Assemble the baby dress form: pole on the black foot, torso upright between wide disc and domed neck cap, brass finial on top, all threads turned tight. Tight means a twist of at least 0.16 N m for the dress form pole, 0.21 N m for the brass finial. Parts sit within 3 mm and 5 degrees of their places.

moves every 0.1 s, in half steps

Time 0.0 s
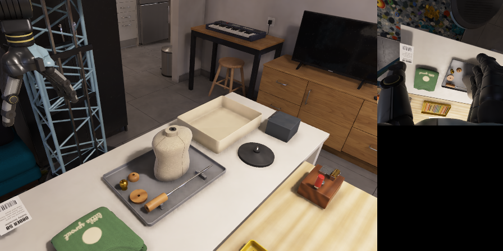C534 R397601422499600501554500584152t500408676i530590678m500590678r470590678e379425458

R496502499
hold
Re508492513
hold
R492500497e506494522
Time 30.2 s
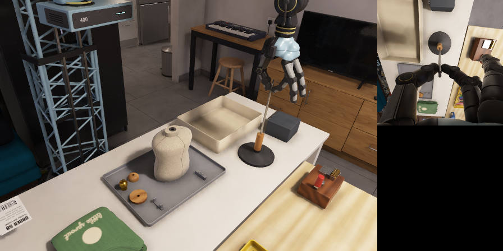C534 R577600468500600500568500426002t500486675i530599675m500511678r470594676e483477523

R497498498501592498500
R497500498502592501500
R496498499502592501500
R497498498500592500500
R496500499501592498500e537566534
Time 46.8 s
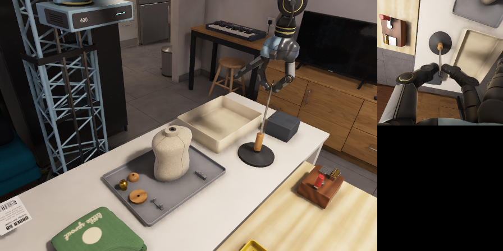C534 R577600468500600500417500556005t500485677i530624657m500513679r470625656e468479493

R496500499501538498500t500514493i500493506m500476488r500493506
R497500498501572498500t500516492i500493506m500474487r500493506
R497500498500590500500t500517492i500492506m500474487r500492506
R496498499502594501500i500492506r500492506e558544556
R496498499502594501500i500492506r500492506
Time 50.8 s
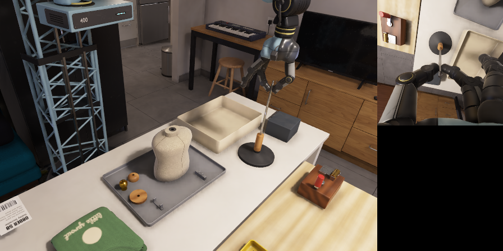C534 R577601468500600500415500553002t500486675i530594676m500511678r470599675e495499549

hold
Rt500510496m500484493
R495496496t500502499m500497499
R495496496501486498500t500499500m500501500
R495498496500450500500e497504463
R495498496498420499500t500499500e488476442
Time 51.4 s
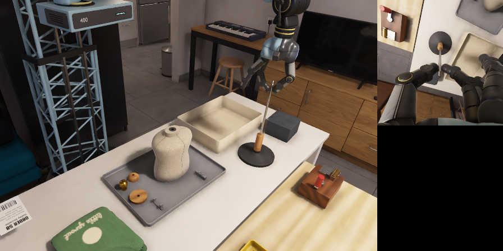C534 R577601469499600500408499540005t500484676i530594676m500513678r470599675e494496547

R496494495500406497500m500501500e483474431
R495494496500406497500t500496500i500504498m500504500r500503498
R498494499498408499500t500496499
R499498502500410500500
R497500498500408500500t500499500i500511495r500510494
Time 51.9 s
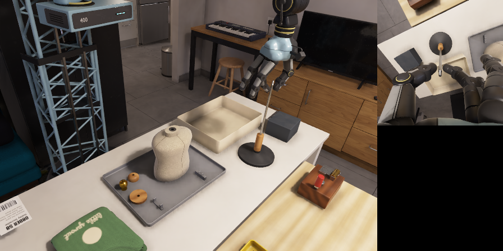C534 R577600468500600500409500458013t500480675i530597674m500516678r470601673e489484535

R494500495500408500500i500518490m500501500r500516490
R495500496498408499500r500516489
R497498500498410499500i500516489r500512491
R496500499500410500500i500511492
R495500496500408500500i500508493
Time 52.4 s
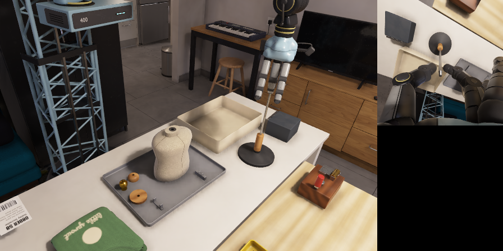C534 R577601468500600500470500405014t500480676i530620661m500517678r470619662e486480529

R495500496500408500500r500505496
R497498498500410500500i500502498r500505496
R496498499500410500500r500504496
R495500496500408500500i500501499
R494500498500408500500r500503497e518548488
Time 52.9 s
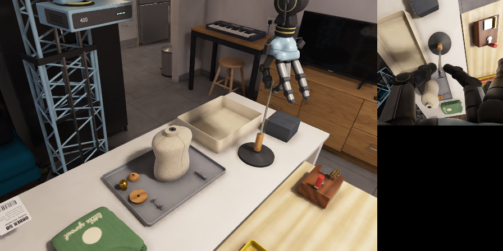C534 R577600468500600500550500414014t500480676i530624657m500517678r470622660e482478522

R497500498501408498500r500503497
R497500500501406498500
R495500496498404499500
R495500496498404499500
R495500496500406500500r500503497
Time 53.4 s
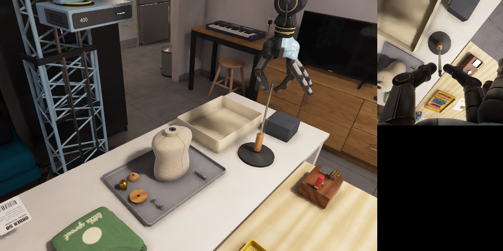C534 R577600468500600500598500482014t500480676i530624657m500517678r470621661e479476515

R497500498500406500500
R496500499500406500500e523554495
R494500498498404499500r500503497
R496500499500404500500
R495500496500406500500r500503497
